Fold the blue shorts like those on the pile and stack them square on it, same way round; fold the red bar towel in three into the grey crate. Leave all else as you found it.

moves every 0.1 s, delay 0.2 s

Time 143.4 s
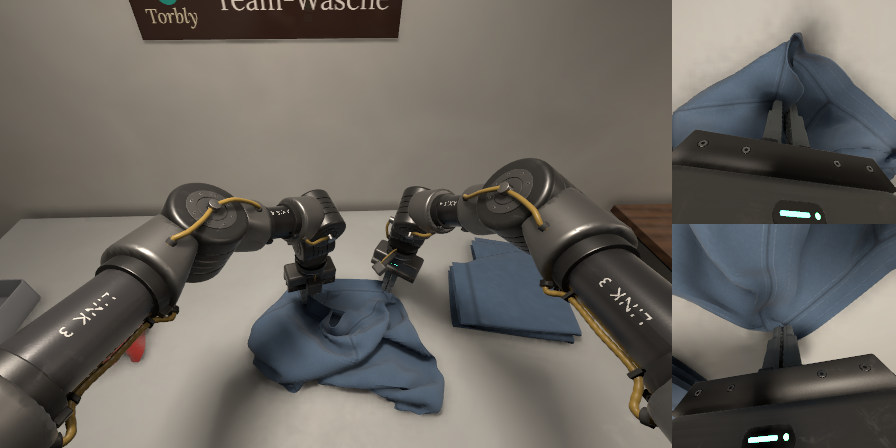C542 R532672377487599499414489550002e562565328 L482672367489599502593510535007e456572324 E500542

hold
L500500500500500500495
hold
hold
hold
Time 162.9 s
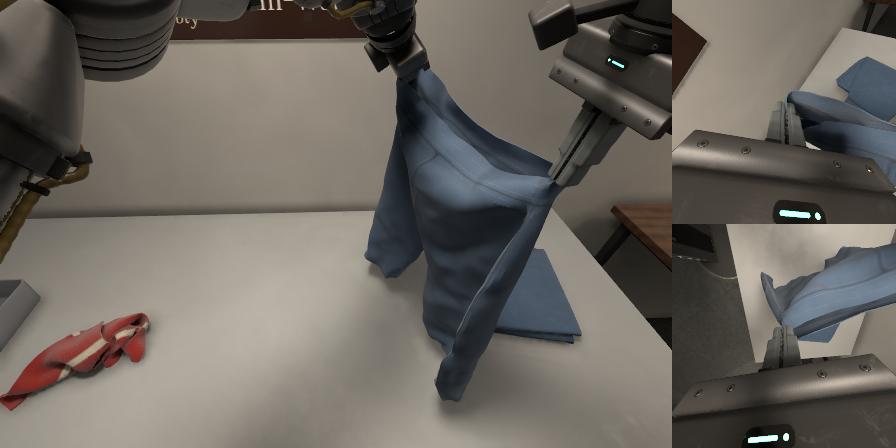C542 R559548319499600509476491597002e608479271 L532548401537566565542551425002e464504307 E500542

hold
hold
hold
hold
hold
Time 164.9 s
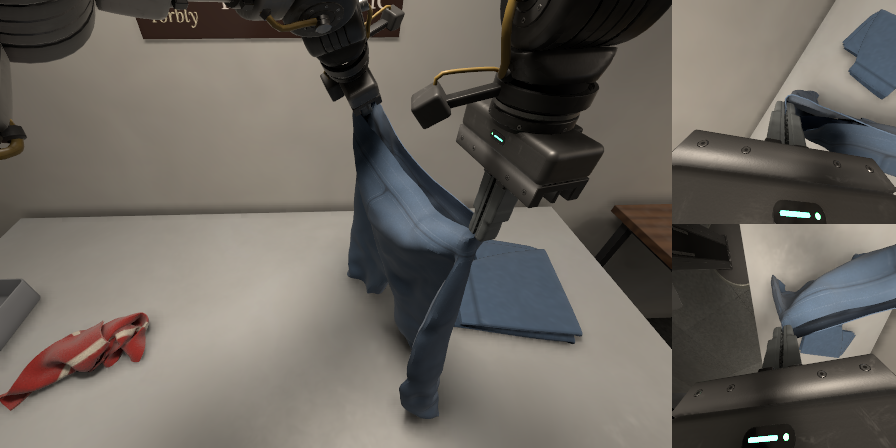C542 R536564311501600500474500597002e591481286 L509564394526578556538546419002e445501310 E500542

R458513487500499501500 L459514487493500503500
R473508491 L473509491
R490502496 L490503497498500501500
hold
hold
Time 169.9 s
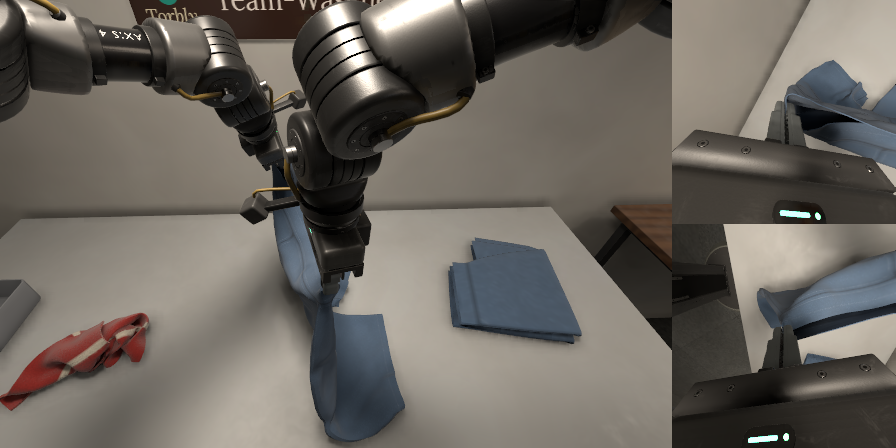C542 R497593318497600500473500596002e557497308 L471593400515585551534544417002e423516318 E500542

hold
hold
R501500499 L502499500
R502500499 L503499500
hold
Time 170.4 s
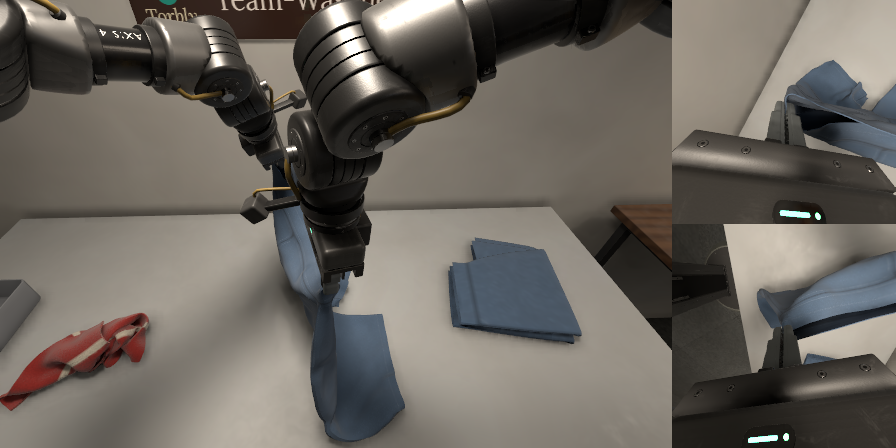C542 R498593318497600499473500596002e557497308 L471593400515585551534544417002e423516318 E500542

L501499499
hold
R500499499
hold
hold
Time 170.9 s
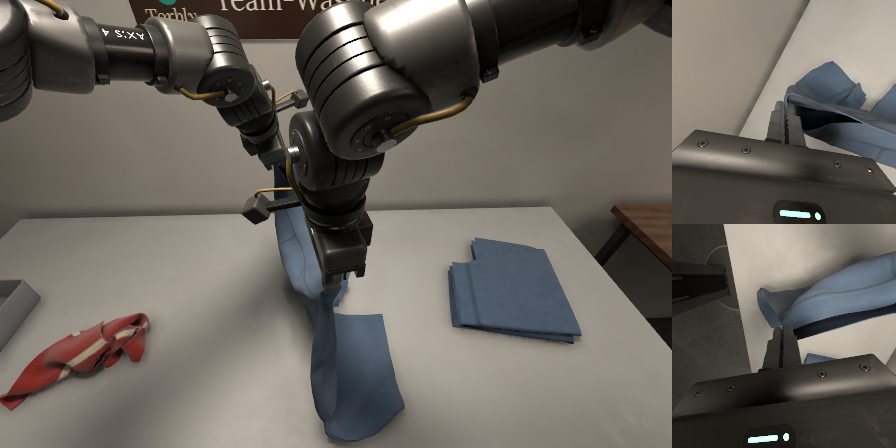C542 R498593318497600499473500596002e558497308 L472593400515585551534544417002e424516318 E500542

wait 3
R496503498 L496504499
R491508496500500501500 L491508497500500499500
R482517494500500502500e484510505 L482517494499501498500
R475523492499500502500 L475523491499501498500e469514500
R471527491499500502500 L470527490498501498500e464521500
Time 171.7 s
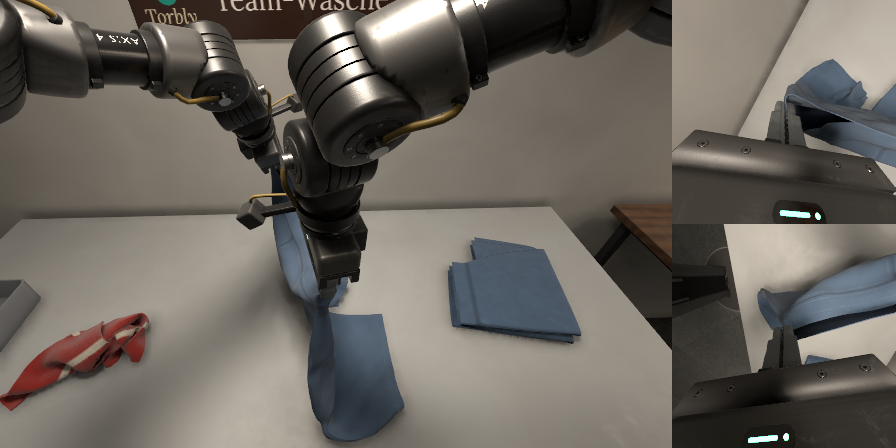C542 R494596317496600500473499596002e554499310 L468596399516585551535544417002e419517318 E500542

R469528490500500503500 L469528489498501497500
R470528490500500503500 L470529489498501497500
R470528489500500503500 L471529489498501497500
R471528489500500503500 L471528489498501497500
R470528490500500504500 L470528489498501497500e466525492
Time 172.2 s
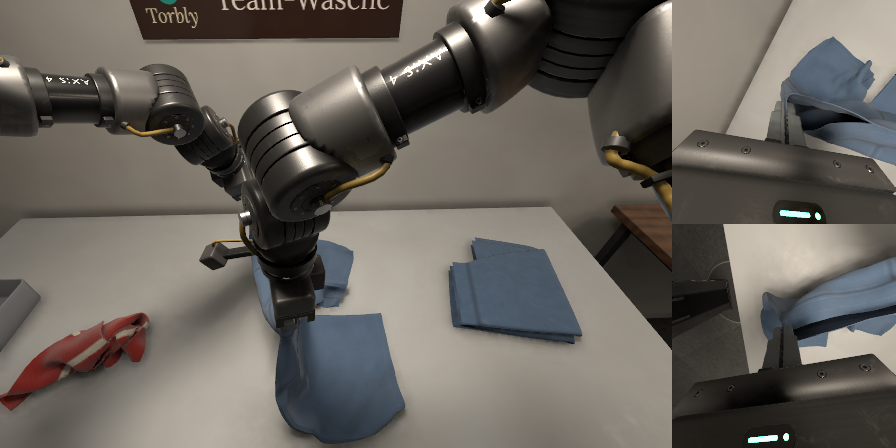C542 R481609312492600499473499596002e543508313 L455609394520585548535540415002e405525317 E500542

R470527490 L470528489498501498500e468525491
R473526491500500503500 L472526490498501498500
R480520493 L479520492499501498500
R488512496500500502500 L487512495
R495505497 L495505497
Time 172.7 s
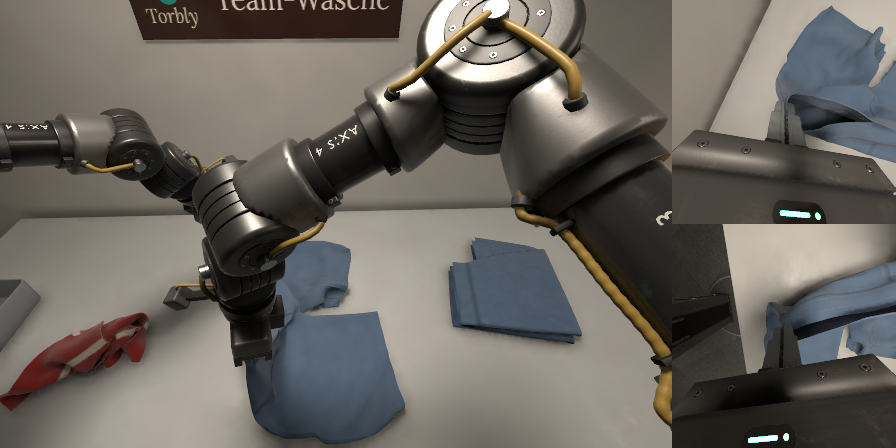C542 R466624307487599499472498596002e528522314 L440624389525586545536535413002e388538313 E500542

L500501499
hold
hold
hold
hold
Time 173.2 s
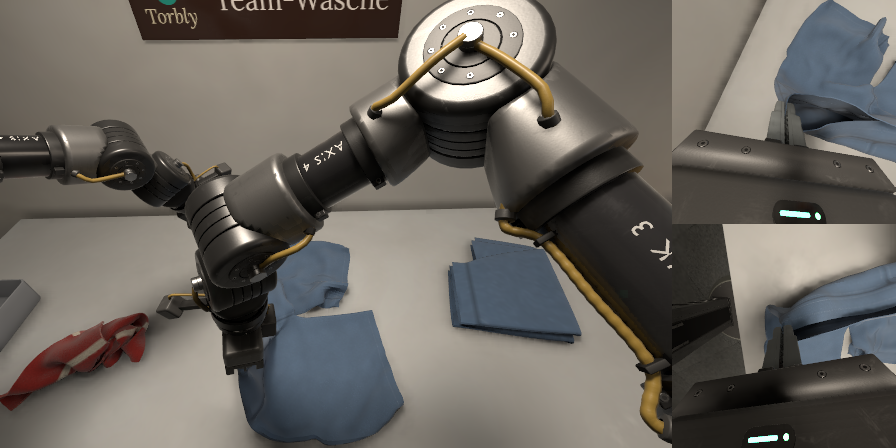C542 R464626307486599499472498596002e526523314 L438626388525586545535535413002e386539312 E500542

hold
hold
hold
hold
L501500500 B500500501
R501500500500501500500 L502500501499501500500 B500500503
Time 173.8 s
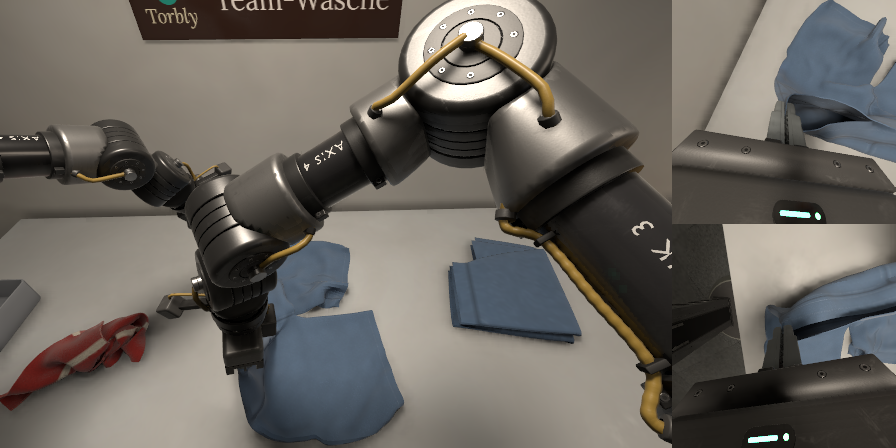C542 R464626307486599499472498596002e526523314 L438626388525586545536535413002e386539312 E500542

R502500501 L503499501 B500500505
L504499501 B500500507
R503499501500501500500 L506499501501501500500 B500500509
R504499501 L508500502 B500500511
R506499501500502500500 L510500503500502500500 B500500514
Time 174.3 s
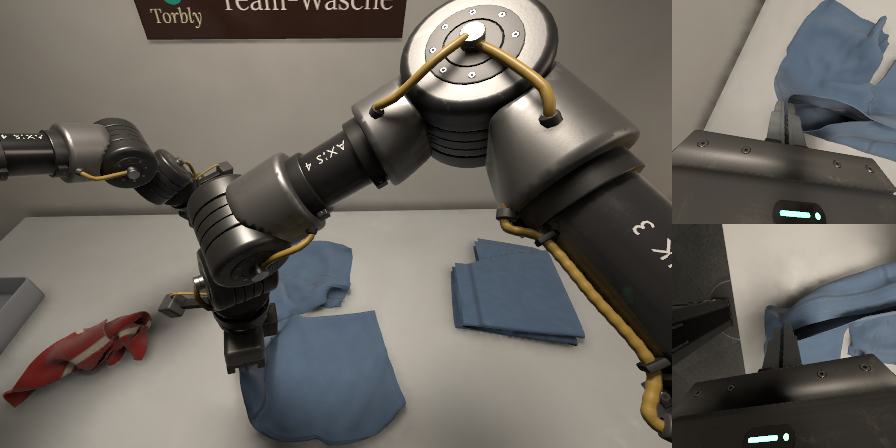C542 R465626307486599499473497596002e527523314 L439626389526586544535534413002e387539312 E500542

R507500501500502500500 L513500504500502500500 B500500515
R508500502499503500500 L515499505500503500500 B500500517
R510500503499503500500 L518499505500503500500 B500500518
R511500504500503500500 L520499506500503500500 B500500520
R512500504500504500500 L523500506500503500500 B500500520
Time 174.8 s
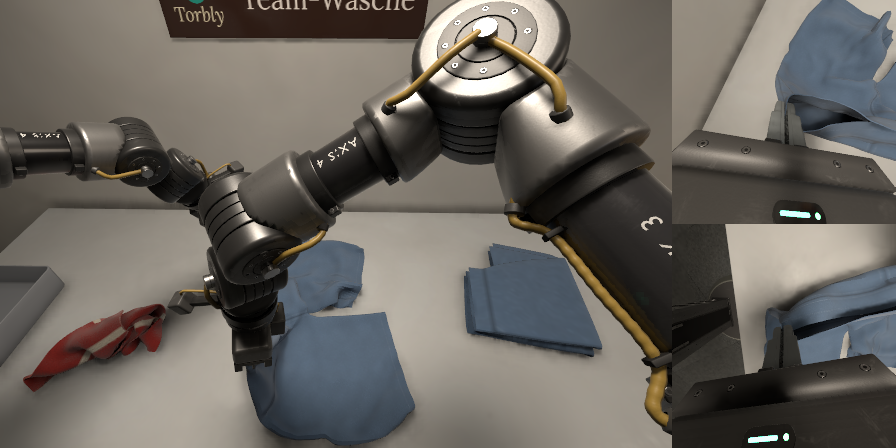C542 R468626308486599499477498597002e530523316 L445626391527586544531535412002e392539315 E500542

R513499503500504500500 L524500506500504500500 B500500521
R514499503500504500500 L526499506500504500500 B500500523
R514500504500504500500 L527499506500505500500 B500500524
R514500504500505500500 L527499506500505500500 B500500524
R516500503500505500500 L529500506500505500500 B500500524
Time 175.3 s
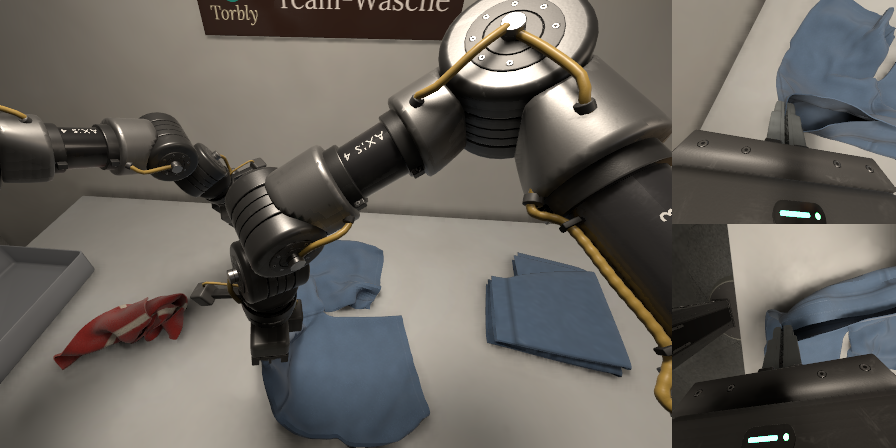C542 R474625310486599500483498599002e536523318 L457626394530586542526535410002e401541319 E500542

R517499503500505500500e513495502 L531500505500505500500 B500500525
R517499503500505500500 L532500505500505500500 B500500525
R516499503500505500500 L531499504500505500500 B500500525
R517500502500505500500 L531499504501505500500 B500500524
R517500502500505500500 L532499504501505500500 B500500524
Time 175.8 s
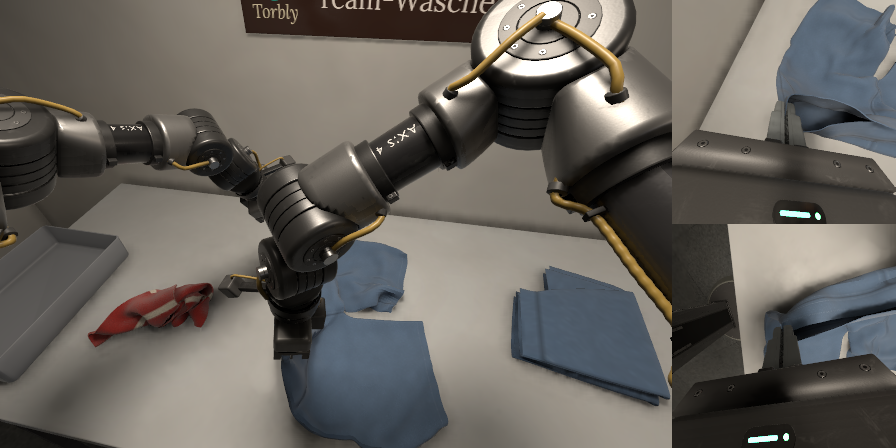C542 R482625312486599502492497600002e543521320 L472626397534586538517534408002e414542324 E500542

R517500502499505500500 L532499503500504500500 B500500523
R517500501499504499500 L531499502500504500500 B500500522
R517500501500505500500 L530500501500505500500 B500500521
R515500501500505500500 L529500501500505500500 B500500520
R514500501500504500500 L527500501500504500500 B500500519
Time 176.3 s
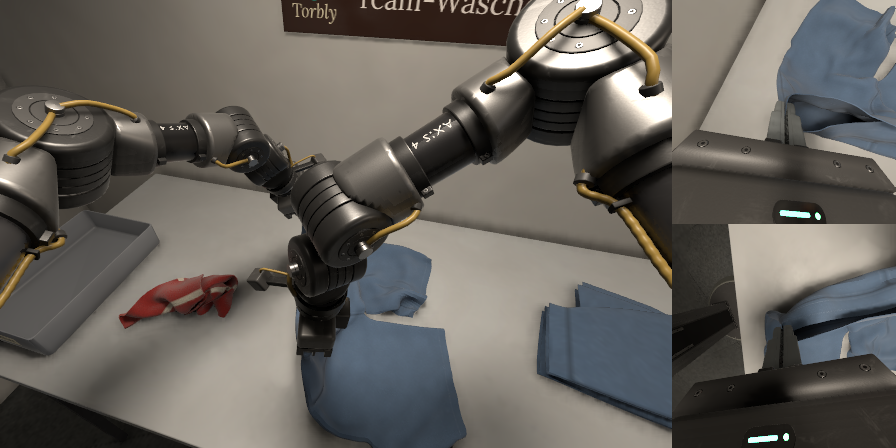C542 R491626313486599502500498600002e550521321 L488626399537586536510535407002e427544326 E500542

R514499500500504500500 L525499501500504500500 B500500517
R514499500500504500500 L524499500500504500500 B500500516
R512500500500504500500 L523499499500504500500 B500500514
R511500500500503500500 L522500499500503500500 B500500512
R510500500500503500500 L519500499500503500500 B500500510
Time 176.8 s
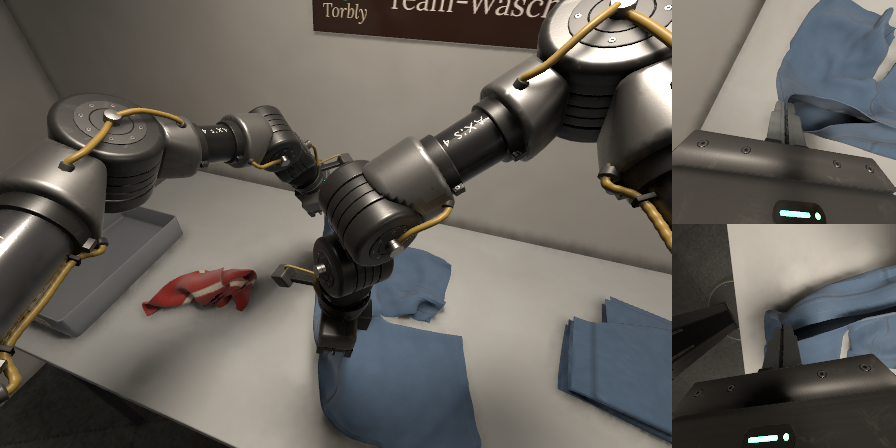C542 R498626314486599503508498600002e557521321 L501626399539586533503535406002e438546327 E500542

R509499499 L516500499 B500500508
R508500499500502500500 L514499499501502500500 B500500506
R506500499500502500500 L511499499500502500500 B500500504
R504500499 L509499499500502500500
R503499500500501500500 L507500499
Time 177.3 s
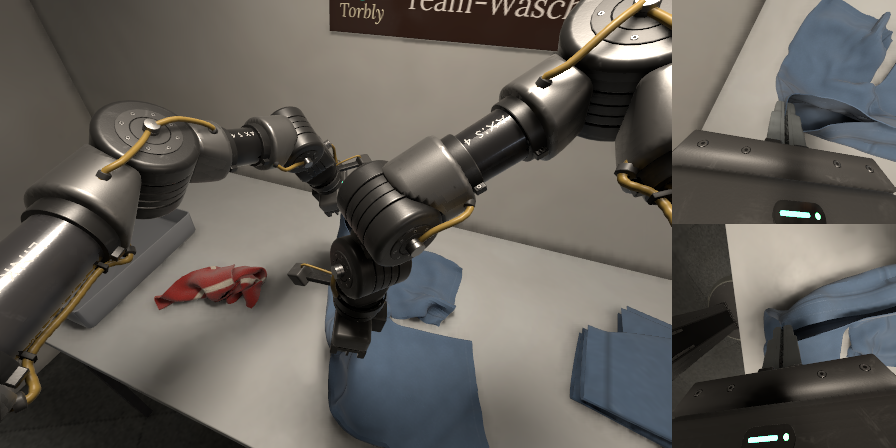C542 R503626314486599504512497599002e561521322 L510626399541586531499535406002e447548326 E500542

R503499500 L505500500500501500500
L503500500
hold
R500500500 L501500499
hold
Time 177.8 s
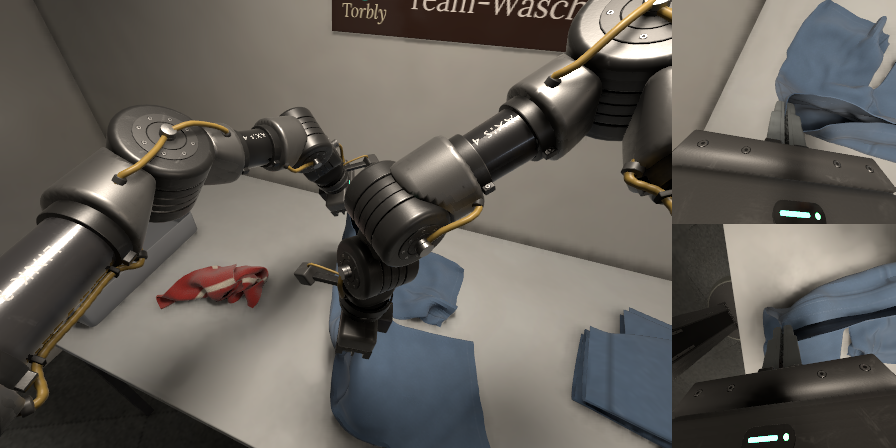C542 R504626314486599505514497599002e562520322 L513626399541586530497534406002e450549326 E500542

R500500499499501500500
L499499500
R500500500500500500500
hold
R500500499500500500500 L500500499
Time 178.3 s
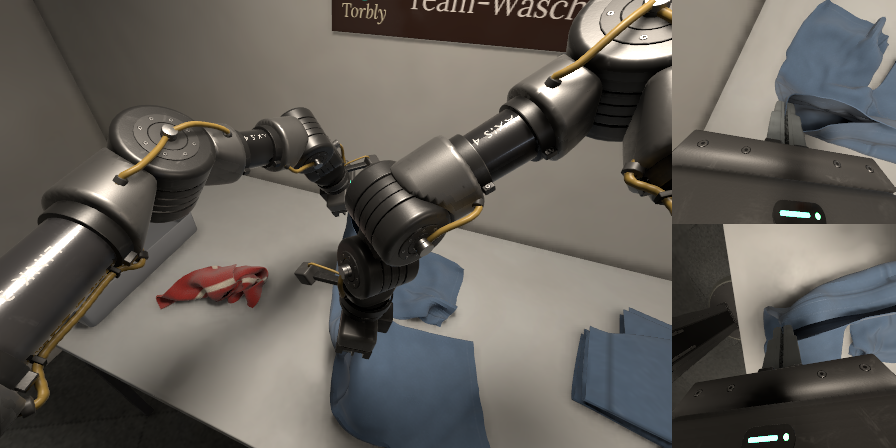C542 R504626313486599504514498599002e562521322 L513626399541586530497535406002e450549326 E500542

hold
hold
E497503
E482517
E465535
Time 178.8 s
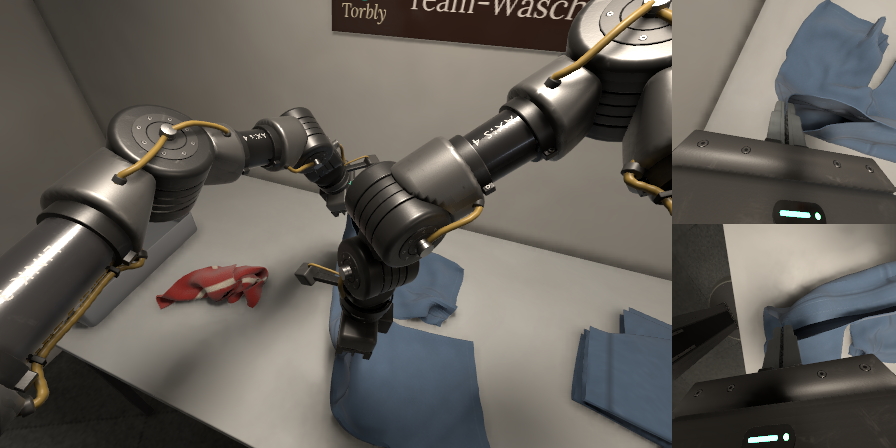C542 R504626313486599504514498599002e562521322 L513626399541586530497535406002e450549326 E500542

E457543
E466534
hold
hold
hold
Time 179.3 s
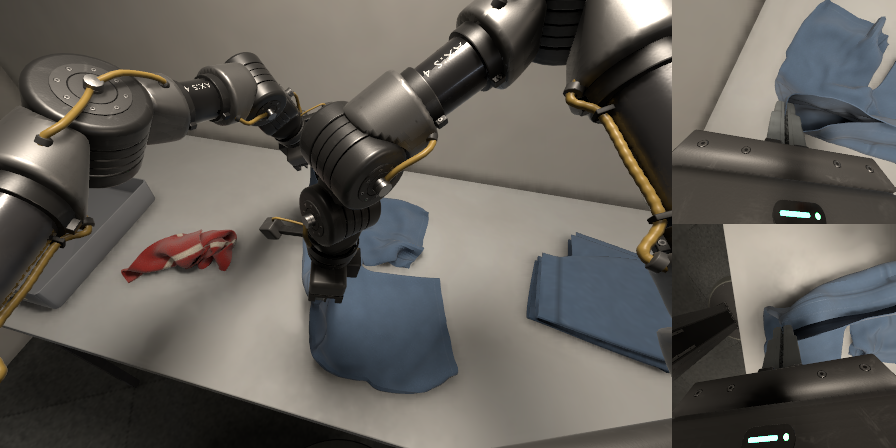C551 R491622315486599502498498600002e547517332 L486622400536586536512535407002e435545319 E491551

hold
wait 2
R495502499 L496502500
R490505498 L491506499
R481511497 L482512498
R473516496500500501500 L475516497499501500500
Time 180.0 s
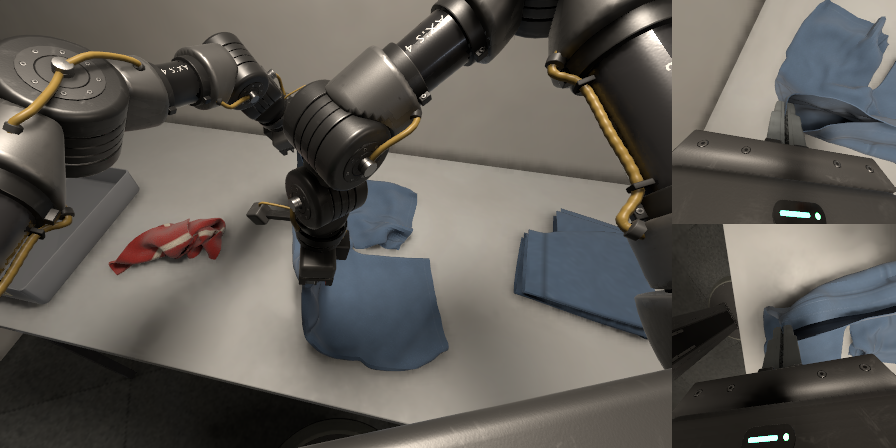C552 R488623315486599502497498600002e543518333 L482623401535586537513535407002e432546318 E490552

R468520495 L470520497
R468522495500501502500 L470521496499501500500
R470522496 L472522496499501499500
R471523496501500502500 L472523497499501499500
R471523496501500502500 L473524497
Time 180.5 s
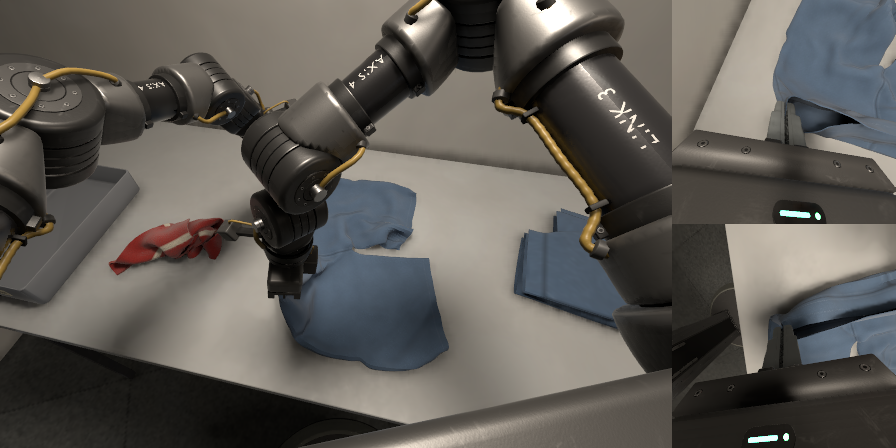C552 R475632313485599502497498600002e530528332 L470632399536586536512533407002e423551317 E490552

R471524496 L473524497499501500500
R472524496500500502500e480530495 L473524497499501499500
R473525497e488539499 L474525497
R475526497500500502500e489542498 L474526497499500499500
R476526497501500503500e489541495 L476526497499501498500e496512498
